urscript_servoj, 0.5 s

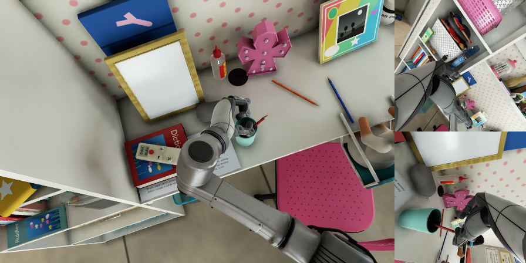R joints 30 16 6 67 -48 -95 27, 588 -563 928, -55 -50 -67, 61 -78 9, 12, tips 16 30 122, 18 71 124, 7 47 80, -11 44 71. L joints 58 35 -7 103 -100 73 -91, 587 12 1405, -17 -97 -18, -96 12 27, 104, tips 9 10 133, 25 -112 135, 7 -113 135, -11 -113 131. Torso joints 814. Camera 493 -305 1618, 27 -23 -94, -88 -46 -14
servoj([0.5165, 0.2802, 0.0970, 1.1692, -0.8409, -1.6592, 0.4725]) # right
rq_move(224) # right
set_thumb([0.016, 0.030, 0.122]) # right
set_index([0.018, 0.071, 0.124]) # right
set_middle([0.007, 0.047, 0.080]) # right
set_ring([-0.011, 0.044, 0.071]) # right
servoj([1.0149, 0.6089, -0.1229, 1.7924, -1.7469, 1.2802, -1.5877]) # left
rq_move(0) # left
set_thumb([0.009, 0.010, 0.133]) # left
set_index([0.025, -0.112, 0.135]) # left
set_middle([0.007, -0.113, 0.135]) # left
set_ring([-0.011, -0.113, 0.131]) # left
set_torso([0.814])

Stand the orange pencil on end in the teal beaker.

servoj([0.4746, 0.3008, 0.2495, 1.3472, -0.7549, -1.6471, 0.6122]) # right
rq_move(226) # right
set_thumb([0.017, 0.031, 0.122]) # right
set_ring([-0.011, 0.043, 0.072]) # right
servoj([1.0172, 0.6092, -0.1230, 1.7915, -1.7468, 1.2811, -1.5865]) # left
set_torso([0.813])
